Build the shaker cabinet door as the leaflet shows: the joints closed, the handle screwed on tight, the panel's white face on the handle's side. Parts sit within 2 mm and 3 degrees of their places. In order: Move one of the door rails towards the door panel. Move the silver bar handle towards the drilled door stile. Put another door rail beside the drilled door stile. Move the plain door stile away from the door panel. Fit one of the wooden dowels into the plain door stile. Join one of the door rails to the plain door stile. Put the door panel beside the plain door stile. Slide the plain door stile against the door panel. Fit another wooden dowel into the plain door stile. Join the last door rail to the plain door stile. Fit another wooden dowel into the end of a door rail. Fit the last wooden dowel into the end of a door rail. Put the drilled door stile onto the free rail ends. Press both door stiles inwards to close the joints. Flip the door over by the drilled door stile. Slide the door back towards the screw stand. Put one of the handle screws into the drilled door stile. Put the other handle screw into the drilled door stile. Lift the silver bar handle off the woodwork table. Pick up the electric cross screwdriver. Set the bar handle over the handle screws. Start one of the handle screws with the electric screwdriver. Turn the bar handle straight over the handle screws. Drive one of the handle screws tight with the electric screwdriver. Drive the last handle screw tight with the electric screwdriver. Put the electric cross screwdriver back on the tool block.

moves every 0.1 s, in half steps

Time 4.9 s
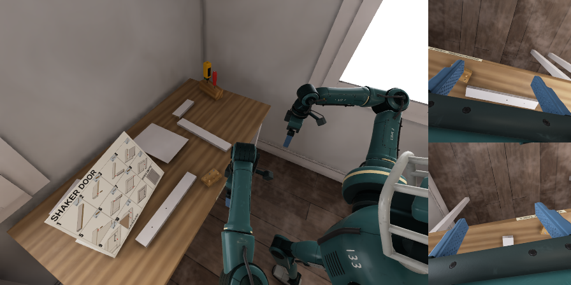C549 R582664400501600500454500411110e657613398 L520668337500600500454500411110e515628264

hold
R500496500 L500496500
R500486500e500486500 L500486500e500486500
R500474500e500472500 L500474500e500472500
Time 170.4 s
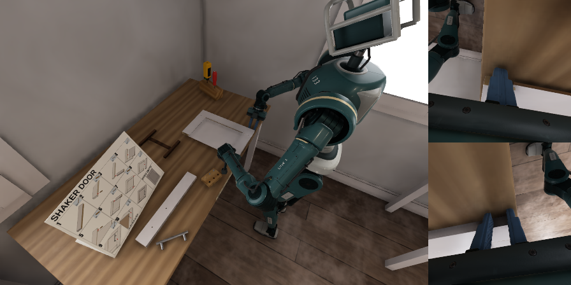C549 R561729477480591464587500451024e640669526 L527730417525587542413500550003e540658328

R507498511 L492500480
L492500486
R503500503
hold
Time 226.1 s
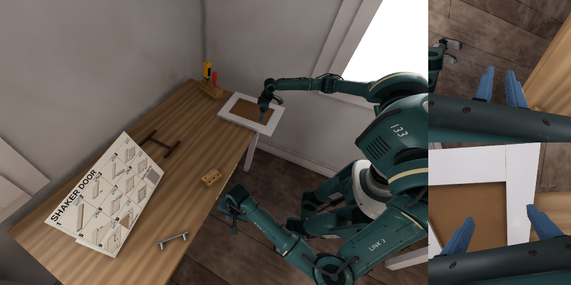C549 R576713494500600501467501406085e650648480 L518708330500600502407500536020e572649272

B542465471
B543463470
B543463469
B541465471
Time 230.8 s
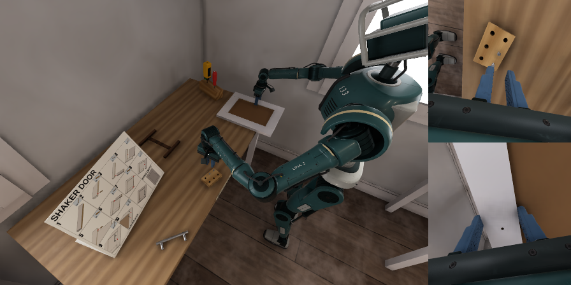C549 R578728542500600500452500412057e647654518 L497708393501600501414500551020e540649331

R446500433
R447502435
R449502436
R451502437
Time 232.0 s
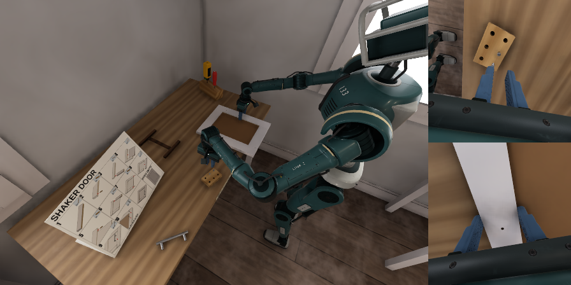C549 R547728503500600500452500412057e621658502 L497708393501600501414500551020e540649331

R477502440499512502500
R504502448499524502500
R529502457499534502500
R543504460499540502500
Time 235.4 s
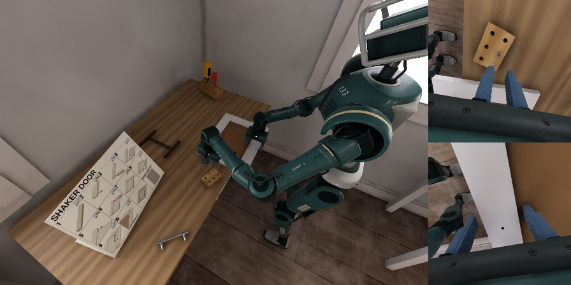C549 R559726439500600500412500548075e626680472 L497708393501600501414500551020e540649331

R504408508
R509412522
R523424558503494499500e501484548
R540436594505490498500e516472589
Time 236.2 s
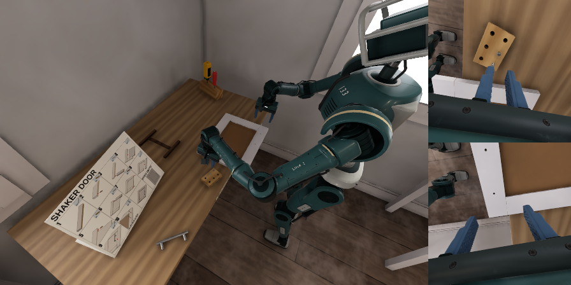C549 R572697469501600506408498538075e633667501 L497708393501600502414500551020e540649331

R553460627506486496500e565396618
R553460627506488496500e572386604
R553458627506488496500e579398579
R553458622506488496500e584428550
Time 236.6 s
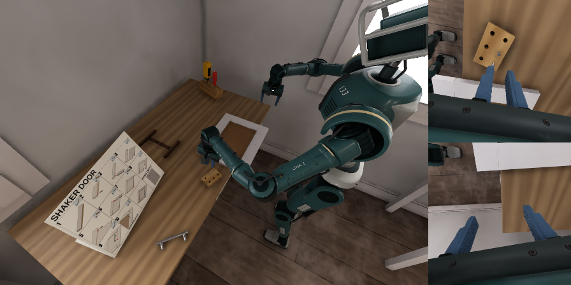C549 R584689496502599512404499529075e649646523 L497708393501600502414500551020e540649331

R552458624507488498500e585442534
R553460627507488498500
R552460624508488496500
R554458625508488496500
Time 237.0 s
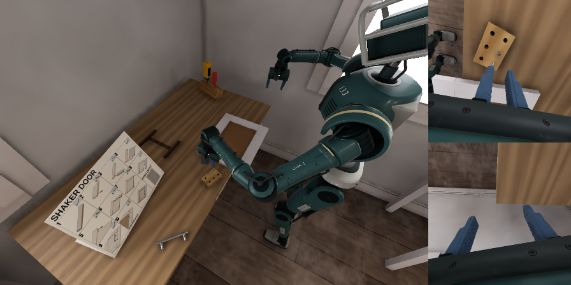C549 R595680522503599516402499520075e666634528 L497708393501600502414500551020e540649331

R552458624508488496500
R551462620507488498500
R540470594507490498500
R526480563505494498500
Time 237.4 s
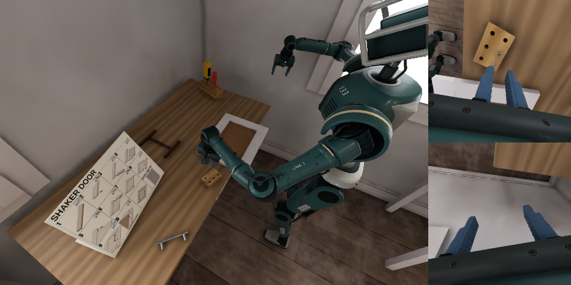C549 R605672546502598521401500512075e678627528 L497708393501600502414500551020e540649331

R512490530503496499500
R503496510
R500500500
hold
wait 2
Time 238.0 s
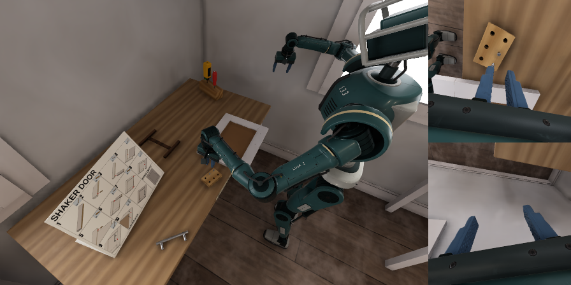C549 R606671550502597522401500510075e679626528 L497708393501600501414500551020e540649331

hold
R498502499
hold
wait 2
L500528496500498500500
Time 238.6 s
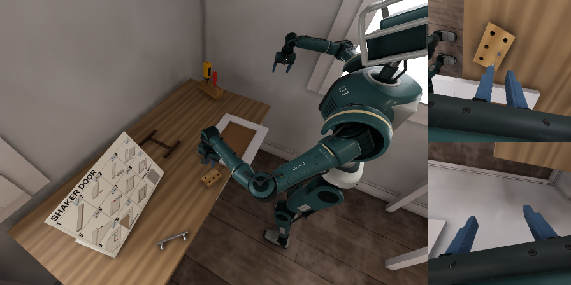C549 R606671550502597522401500510075e679626528 L497708393501600502414500551020e540649331

L498556489497496501496
L499568487497496501500
L498560489
L499546491
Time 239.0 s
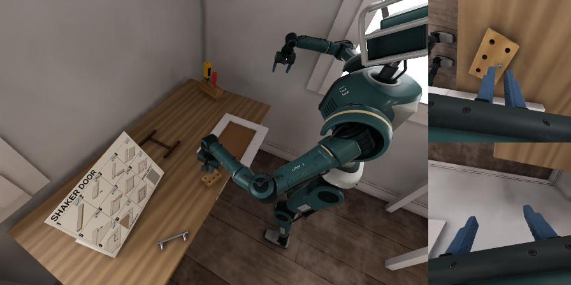C549 R606671550502597522401500510075e679626528 L496720391500600500413500549016e542653332

L499528497
L500516500
L500510500
L500504500
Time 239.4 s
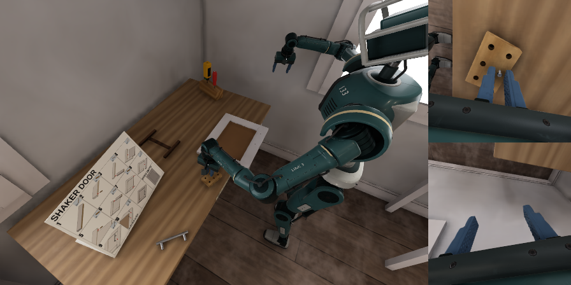C549 R606671550502597522401500510075e679626528 L496725390500600501413500549016e542654333

hold
hold
hold
L500500500500498500484
hold
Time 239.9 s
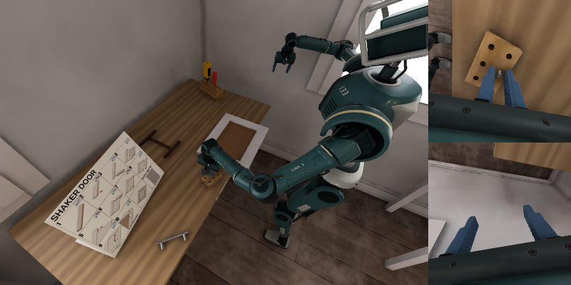C549 R606671550502597522401500510075e679626528 L496725390500600501413500549013e542654333

hold
hold
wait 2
L500490500
L500480500
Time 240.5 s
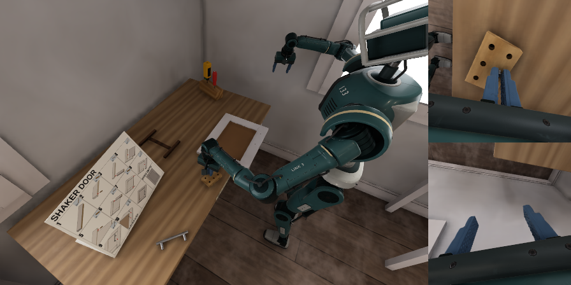C549 R606671550502597522401500510075e679626528 L497724390500600500412500548006e542654333

L498470499
L502464501
L511448511
L527438525
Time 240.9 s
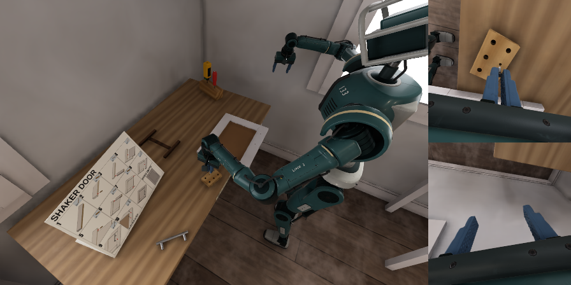C549 R606671550502597522401500510075e679626528 L497716391500600501412500548006e541651331

L556454555
L586482583
L600500597
R500500500 L602502598
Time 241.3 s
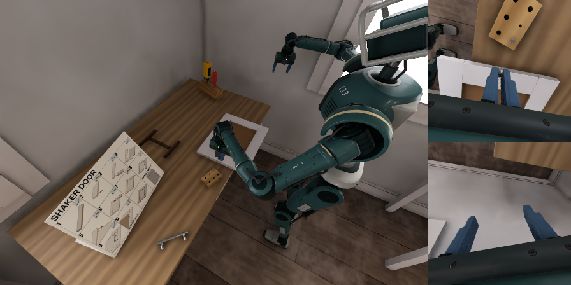C549 R606671550502597522401500510075e679626528 L513710406500600500412499548006e541654336

L602502598
L600500597
L598500597
L600500599
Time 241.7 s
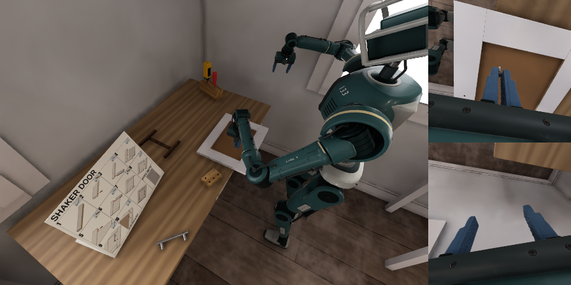C549 R606671550502597522401500510075e679626528 L534710427500600500412500548006e543661352

L600500597
L600500597e525514599
L598504597
L595508593
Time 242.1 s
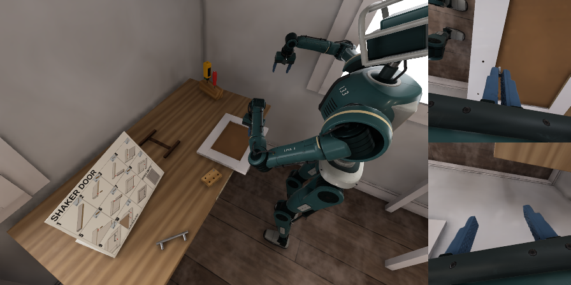C549 R606671550502597522401500510075e679626528 L555711447500600500412500548006e549664373

L586516583
L572522570
L553520552
L534514534
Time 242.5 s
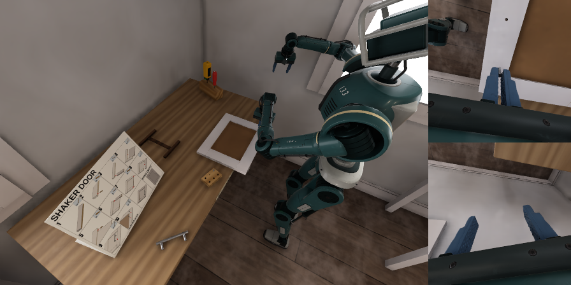C549 R606671550502597522401500510075e679626528 L571714462500600500412500548006e558666389

L517508517
hold
hold
hold
hold
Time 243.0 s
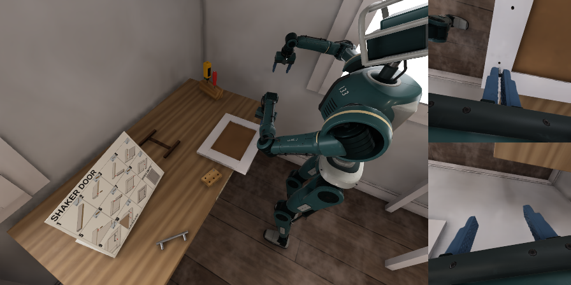C549 R606671550502597522401500510075e679626528 L573715465500600501412500548006e559666391

L501508498
L501516498497500501500
L500520500
L502518501
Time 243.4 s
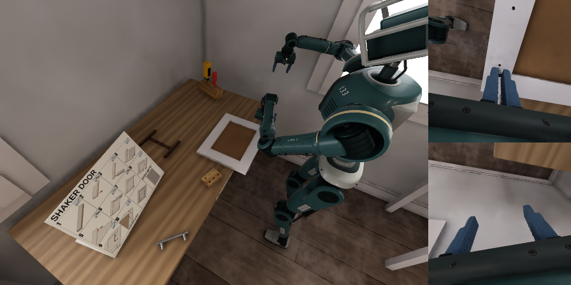C549 R606671550502597522401500510075e679626528 L573718465499600499412500548006e560666391

L500516500
L500510500
L500504500
L500502500
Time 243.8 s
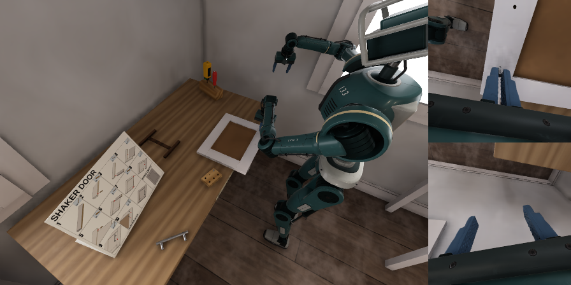C549 R606671550502597522401500510075e679626528 L573720465500600500412500548006e561667391

hold
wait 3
L499502502
L499504502
L499504502
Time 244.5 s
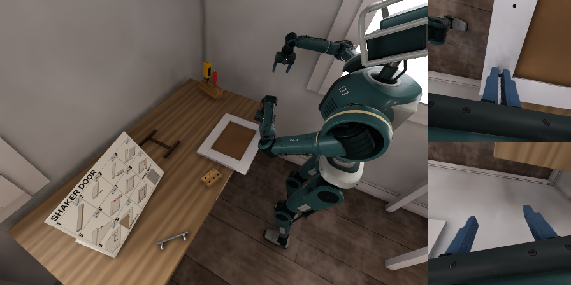C549 R606671550502597522401500510075e679626528 L573721465499600499412500548006e561667391

L501504503
L501504503
L502506501
L500506500
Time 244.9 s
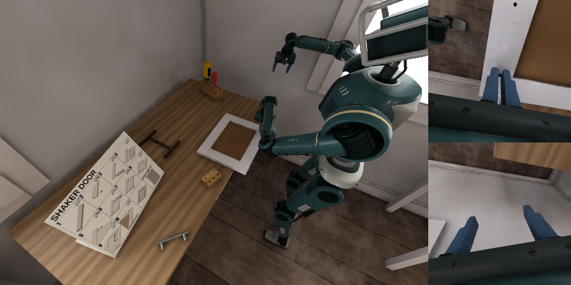C549 R606671550502597522401500510075e679626528 L573722465500600499412500548006e561667391

hold
L500502500
hold
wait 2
L500508500
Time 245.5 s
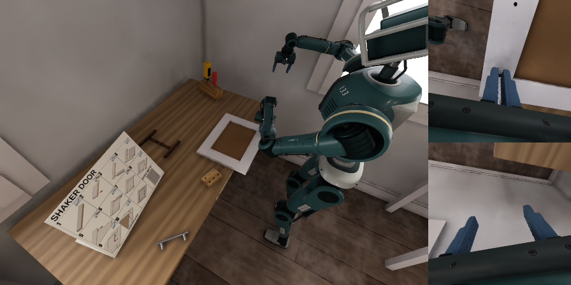C549 R606671550502597522401500510075e679626528 L573723465499600500412500548006e562667391

L500516500
L500520500
L500518500500500500512
L500512500
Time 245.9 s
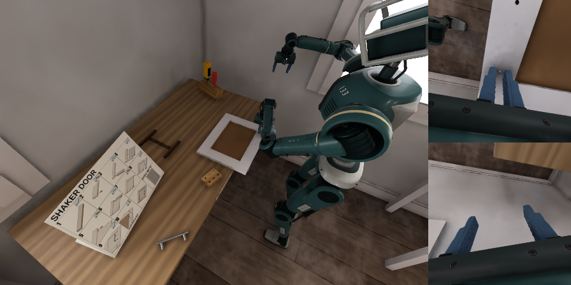C549 R606671550502597522401500510075e679626528 L573727465499600499412500548017e563668391

hold
hold
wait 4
L498464499
L492434493
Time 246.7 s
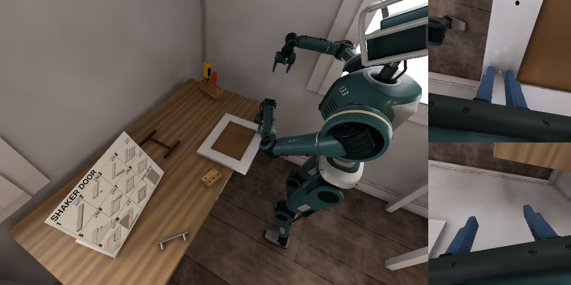C549 R606671550502597522401500510075e679626528 L573724465500600499412500548018e562668391

L465436468
L435462435
L413480414
L405492407
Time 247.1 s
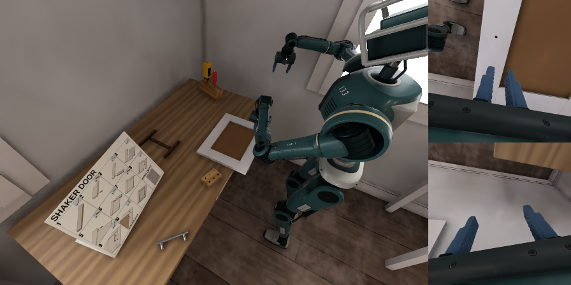C549 R606671550502597522401500510075e679626528 L561714454499600500412499548018e553666379

L405498407
L403500406
L403498406
L405498407e471470412
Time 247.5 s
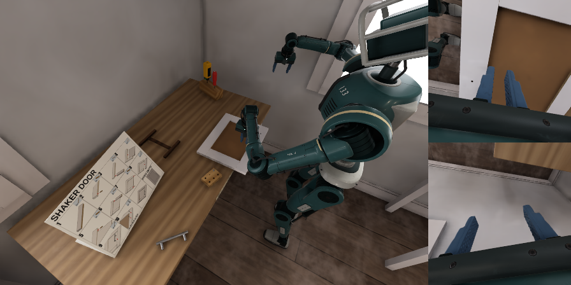C549 R606671550502597522401500510075e679626528 L541714434500600500412500548018e545663359

L405498407
L403498406
L405498407
L406500409
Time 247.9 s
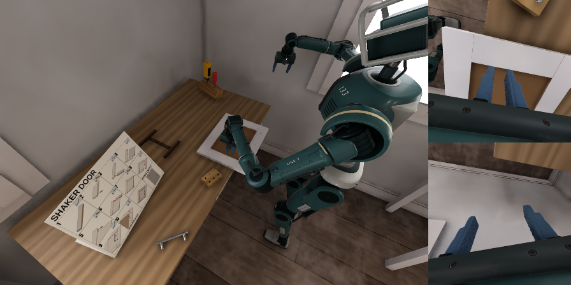C549 R606671550502597522401500510075e679626528 L521713414500600500412500548018e541656342

L411506413
L420508423500502500500
L441510442
L461506462500500500500
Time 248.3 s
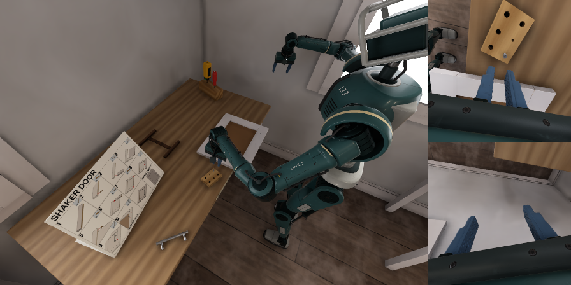C549 R606671550502597522401500510075e679626528 L504715398500600500413500549018e541652333

L481504482
hold
hold
hold
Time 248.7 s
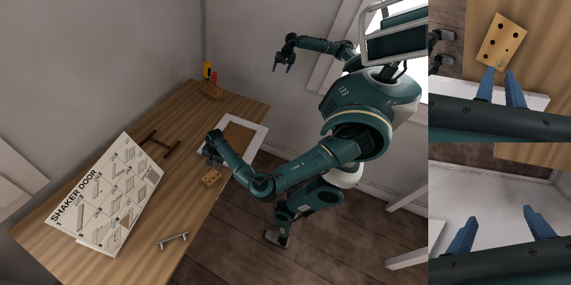C549 R606671550502597522401500510075e679626528 L501715396500600500413500549018e541652333

hold
L502524501500500500497
L502546501
L502546501
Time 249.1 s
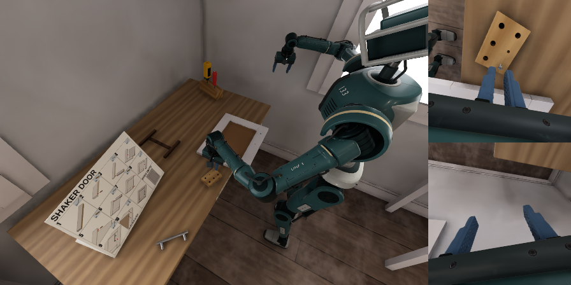C549 R606671550502597522401500510075e679626528 L502720396500600500413500549015e542654334

L498528499
L500516500
L500510500
hold
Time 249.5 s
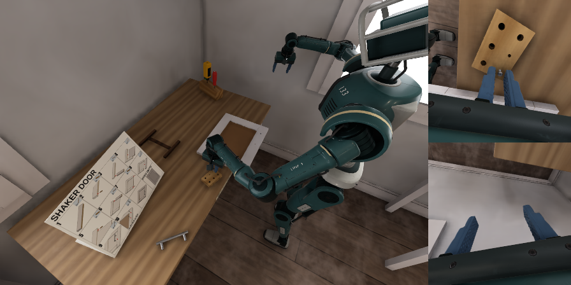C549 R606671550502597522401500510075e679626528 L502725396500600500413500549015e542655335

hold
hold
L500500500
L500500500500498500485
hold
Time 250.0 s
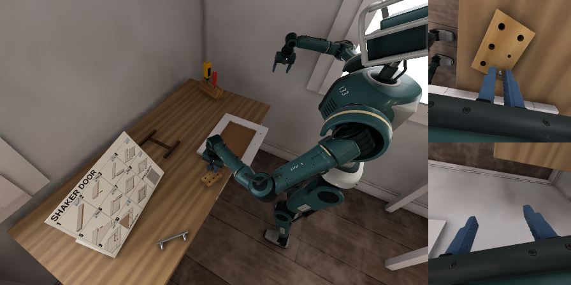C549 R606671550502597522401500510075e679626528 L502725396500600500412500548009e542655335

hold
hold
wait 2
L500490500
L500480500
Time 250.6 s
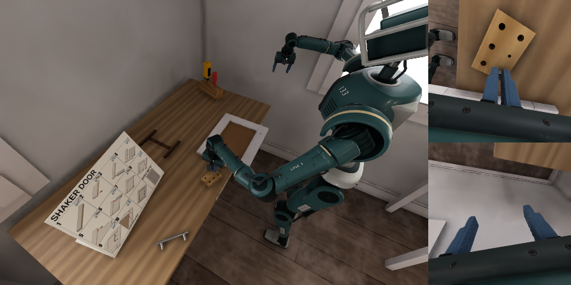C549 R606671550502597522401500510075e679626528 L502724396500600500412500548006e542655334

L500472500
L502466501
L510448508
L526436521
